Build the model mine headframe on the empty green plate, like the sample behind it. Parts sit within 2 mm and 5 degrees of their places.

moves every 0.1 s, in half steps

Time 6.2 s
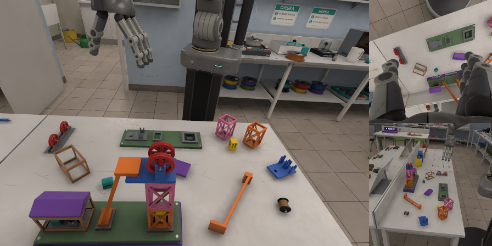C536 R452543399500600500596500471152t500408676i530590678m500590678r470590678e514439467

hold
Ri500503499r500503499
Ri500513494r500513494
Ri500520490r500520490
Ri500528483r500528483
Ri500521485r500521485
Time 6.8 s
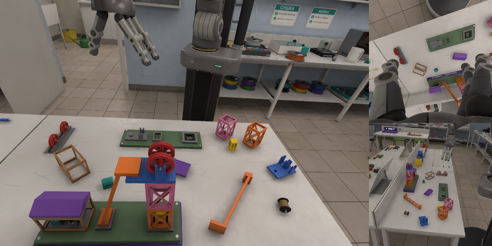C536 R452543399500600500596500471152t500407676i530616665m500590678r470616665e514439467

Ri500511491r500511491
Ri500505496r500505496
hold
hold
R505486497i500505496r500505496
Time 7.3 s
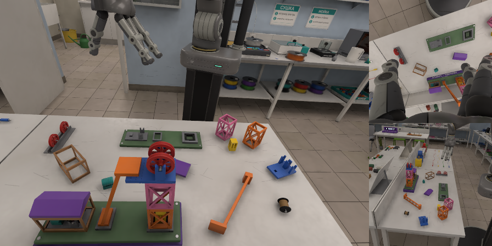C536 R452543399500600500596500471152t500407676i530622660m500590678r470622660e514439467

R516464492t500501500m500499500
R541452479500498500500t500509500m500491500
R572454460t500512500m500488500
R595472449500498500500t500511499m500489499
R604492444502496499500t500509499m500490499
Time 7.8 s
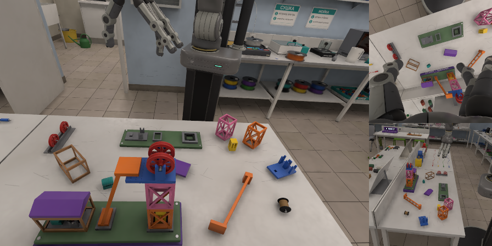C536 R467533391499600499596500473136t500419676i530625657m500578678r470625657e519437470

R604510444t500507500m500489500
R603524442500498500500t500507500m500488500
R602536445t500507500m500488500
R601544448499498498500t500507500m500488500
R599548447499496498500t500508500m500488500
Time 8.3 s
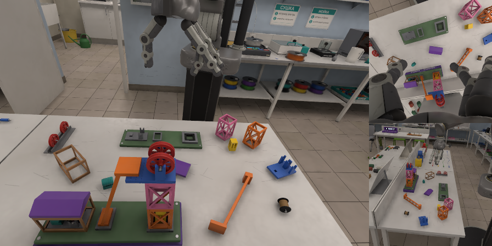C536 R498542374500600501597501475105t500430676i530625657m500559678r470625657e523438464

R597552448t500508499m500488500
R595554449t500509499m500488500
R593556449497498499500t500509500m500488500
R593556449t500509500m500488500
R593558449499498498500t500510500m500488500
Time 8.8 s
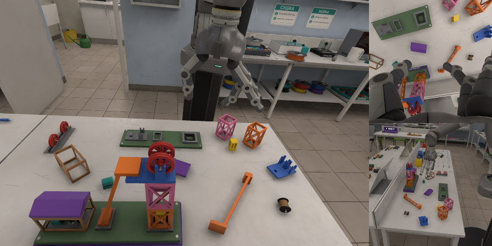C536 R525557359500600501597501477075t500442676i530625657m500540678r470625657e528444449

R593560449t500510500m500488500
R590560449497498499500t500511500m500495500
R590560449497496499500t500512500m500495500e539540441
R592558448t500512500m500496500
R592558448t500512500
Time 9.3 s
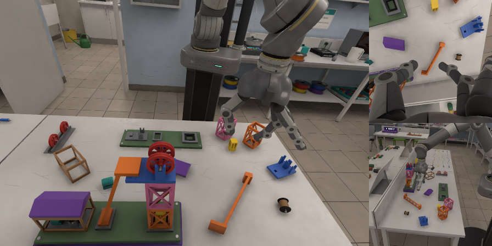C536 R551574345500600501598500478049t500458676i530625657m500530678r470625657e537455431

R590558449497498499500t500512500
R590560449497496499500t500503499i500499501m500493498r500499501
R590562449t500511497i500495504m500481494r500495504
R587566450497498499500t500503499i500499500m500497499r500499500
R583572452497498499500t500510498i500497502m500492498r500497502
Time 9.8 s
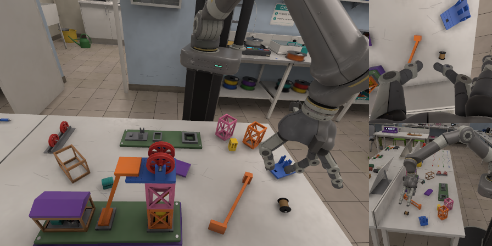C536 R574590333500600501598500480025t500469674i530621660m500517675r470621660e550474416

R571580459t500500501i500503497m500512503r500503497
R552590466497498499500i500503498m500510503r500503498
R530582480t500497502
R511562490
R500534496
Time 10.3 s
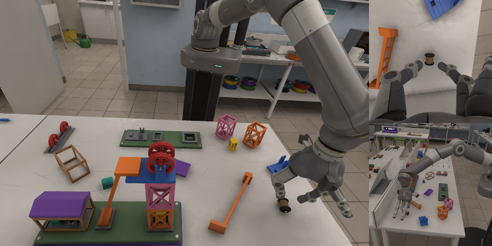C536 R588612326500600501598500481037t500469676i530625657m500529678r470625657e558495406

R497512499
R497502499
hold
hold
hold
R497506499
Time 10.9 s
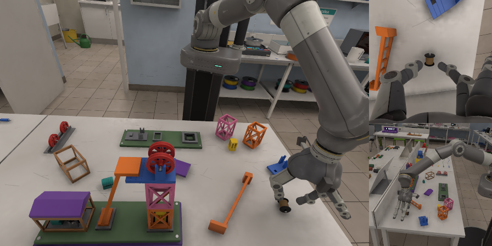C536 R587613325500600500598500481037t500469676i530625657m500529678r470625657e558495406

R496516497
R496524497
R497528499t500505500m500496500
R498528501m500495500
R500524500t500506500m500495500
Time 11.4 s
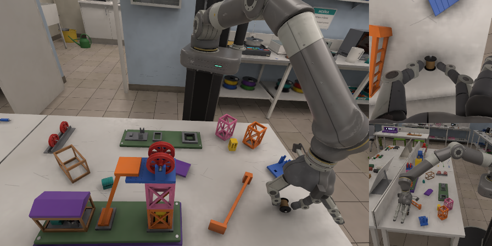C536 R587620325500600500598500481030t500472676i530625657m500525678r470625657e558499405

R500516500t500506500m500495500
R501510502t500501500m500499500
R500504500t500507498i500498502m500489497r500498502
Rt500503500i500500499m500497500r500500499
Rt500507498i500498501m500491497r500498501
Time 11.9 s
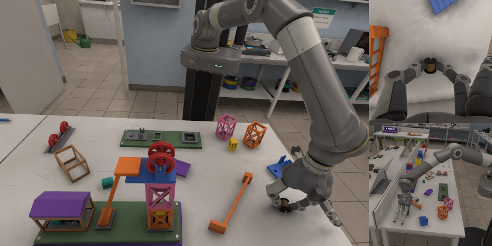C536 R587622325500600500598500481020t500477676i530624658m500520678r470624658e558501404

R498498501t500512496i500495504m500483493r500495504
R498492501t500513495i500494505m500480492r500494505
R500482500t500511496i500494505m500483494r500494505
R500468500i500495504m500484494r500495504
R500458500t500509497i500496503m500485495r500496503
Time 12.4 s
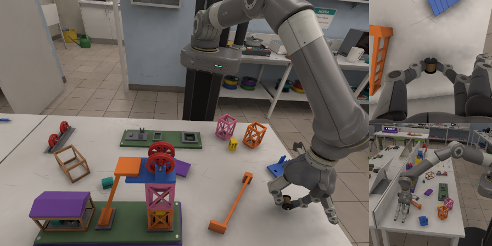C536 R587617325500600500598500481018t500478675i530611668m500520677r470611668e557498405

R500456500i500496502m500486495r500496502
R500464500i500498501r500498501
R500480500t500508497i500499501m500487495r500499501
Ri500495503m500487496r500495503
Ri500495503r500495503
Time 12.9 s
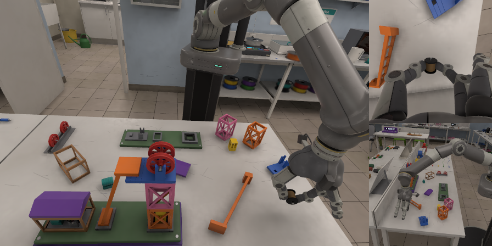C536 R587611325500600500598500481018t500478675i530607670m500520678r470607670e557494406

Ri500497501r500497501
R498496501t500507498i500497501m500488496r500497501
R495476503i500497502r500497502
R484452508500498500500i500494503m500489496r500494503
R460436523498496501500t500506498i500495502r500495502
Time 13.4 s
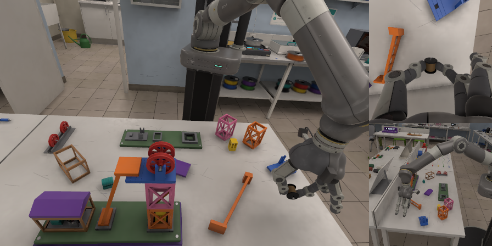C536 R584604327500600499598500482019t500478676i530599675m500520678r470599675e556490408

R433432539497496499500i500498501m500490496r500498501e465412541
R414442551497496499500i500498501r500498501
R403454557498494501500i500497501r500497501
R400466559i500498501r500498501
R395474559498496501500t500507498i500498500m500489496r500498500
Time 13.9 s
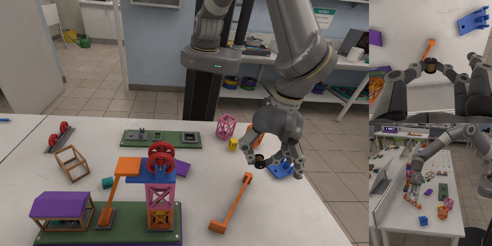C536 R562591340500600497599499486019t500478675i530595676m500520678r470595676e543466421

R396480561498494501500i500499500m500488496r500499500
R396482561498494501500
R396486561498494501500
R396488561
R394492560499496503500
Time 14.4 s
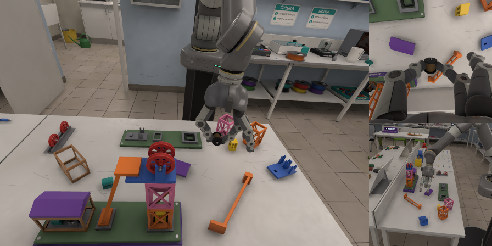C536 R529586358500600493600499492019t500478676i530594676m500520678r470594676e528453435

R394496560498494501500
R394500561498494501500
R394502561498496501500e465482536
R396506561498496501500m500489497
R396510561498496501500
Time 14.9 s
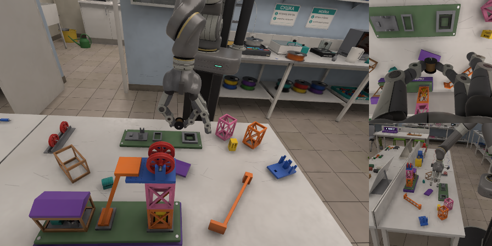C536 R500587375500600490600500497019t500478676i530594676m500520678r470594676e516446446

R394514561498496501500
R395518559498494501500t500506498m500490496
R400528559498494501500t500505499m500492497
R404540554498496501500t500504499i500501500m500493497r500501500
R417558548498496501500i500503499r500503499
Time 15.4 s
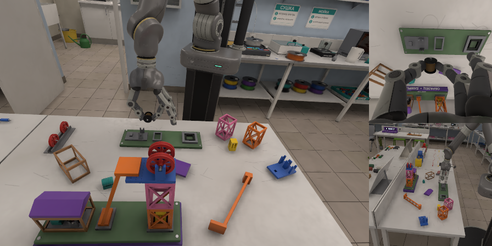C536 R474594390501599489600500502019t500478676i530595676m500520678r470595676e501448452

R438570537497496499500i500504498r500504498
R466564522
R488548508t500505498i500501499m500491497r500501499
R500524500t500506498i500499501r500499501
R502506499i500498501r500498501
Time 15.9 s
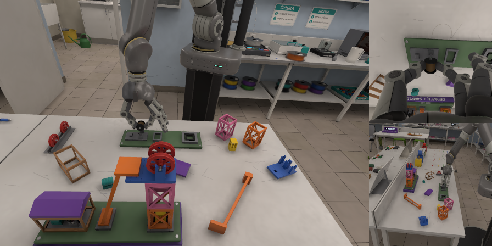C536 R465609395501599487600499504019t500478676i530598675m500520678r470598675e489455448

Ri500497501m500490497r500497501
hold
R500502500
R501508497
R501514497
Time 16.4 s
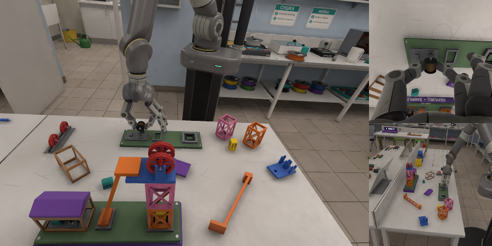C536 R465610395501599487600499504019t500478676i530595676m500520678r470595676e489456447

R500512500i500500501m500492497r500500501
hold
R502500504
R501502502502500499500
R501504497511500499500e519508472
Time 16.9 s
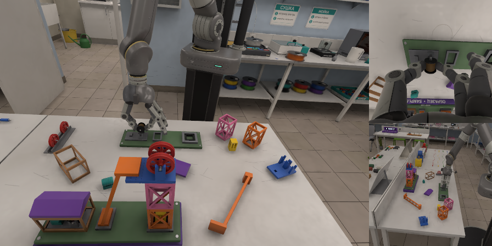C536 R466611395501599488600499504019t500478676i530595677m500520678r470595677e488457446

R499506494521500501500
R503508492522500502500
R501510493516500501500
R498514496507500501500
R500518500
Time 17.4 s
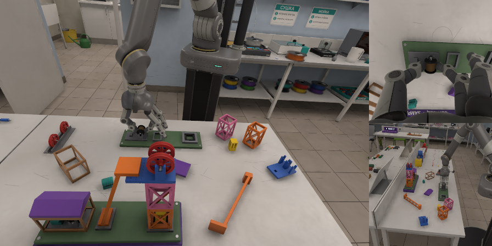C536 R465614394501600502600499504019t500478676i530595677m500520678r470595677e493461436

R501516502
R501512502498500501500
R500506500
hold
hold
Rt500503499m500495499
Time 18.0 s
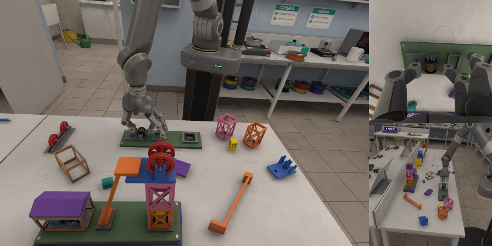C536 R466617394501600502600499504019t500478676i530595677m500520678r470595677e492462435

Rt500501500m500499500
R500498500t500498500m500501500
Rt500497500m500503500
R500498500t500496500m500504500
R500492500t500494500i500508496m500505500r500508496
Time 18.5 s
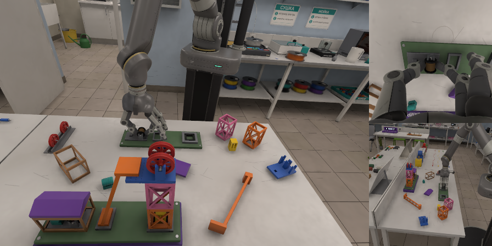C536 R466616394501600502600499504026t500474676i530595677m500524678r470595677e493462435

R500470500i500517491r500517491
R498446496500498500500i500521487r500521487
R492426472500490500500t500493500i500518487m500507500r500518487
R485420445500480500500i500513490r500510492
R475438414500480500500i500509493r500509493
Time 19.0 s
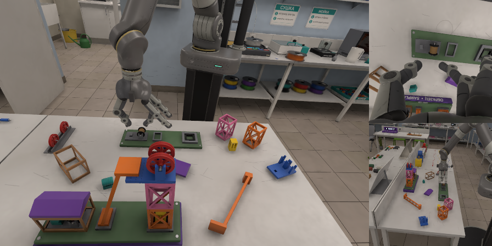C536 R464601388500600501599500512041t500467676i530619661m500531678r470616665e496456441

R469462392500482500500r500508493
R467484380500484500500i500502498r500505496
R466498378500486500500r500504497
R467514380497486499500i500502498
R469530383496484500500i500503497e480588431
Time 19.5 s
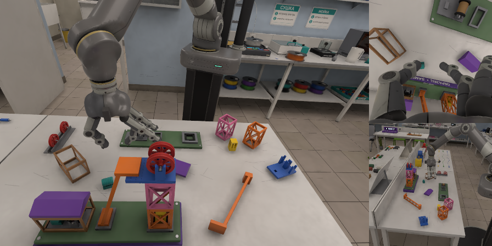C536 R454597352501600501596499528045t500465676i530622659m500533678r470624658e490471427

R471554400496482502500
R479570421496480502500
R487568453496486502500
R493554481498492501500
R498528496r500502498
